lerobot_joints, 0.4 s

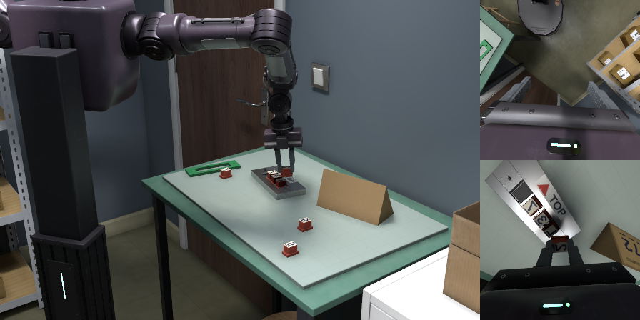R joints 41 100 -77 109 -54 -9 -90, 289 -510 98, 2 -9 -100, 16 -98 9, 27. L joints -9 135 30 129 -69 43 153, 364 253 408, 0 0 -100, 0 100 0, 110. Torso joints 921. Base. Camera -1292 -891 797, 88 29 -38, 31 -95 -2
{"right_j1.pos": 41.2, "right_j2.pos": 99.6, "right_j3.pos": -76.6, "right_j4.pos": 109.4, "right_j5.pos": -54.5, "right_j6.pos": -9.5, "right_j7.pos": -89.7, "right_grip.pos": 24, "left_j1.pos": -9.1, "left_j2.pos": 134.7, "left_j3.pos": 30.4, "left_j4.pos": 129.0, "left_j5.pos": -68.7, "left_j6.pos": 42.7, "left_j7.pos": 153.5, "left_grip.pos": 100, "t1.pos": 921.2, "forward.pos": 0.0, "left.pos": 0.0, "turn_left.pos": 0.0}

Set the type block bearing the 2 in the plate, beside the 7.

{"right_j1.pos": 42.7, "right_j2.pos": 88.2, "right_j3.pos": -70.9, "right_j4.pos": 108.7, "right_j5.pos": -61.5, "right_j6.pos": -16.3, "right_j7.pos": -105.6, "right_grip.pos": 0, "left_j1.pos": -9.0, "left_j2.pos": 134.6, "left_j3.pos": 30.4, "left_j4.pos": 129.1, "left_j5.pos": -68.7, "left_j6.pos": 42.7, "left_j7.pos": 153.5, "left_grip.pos": 100, "t1.pos": 921.3, "forward.pos": 0.0, "left.pos": -0.1, "turn_left.pos": 0.0}
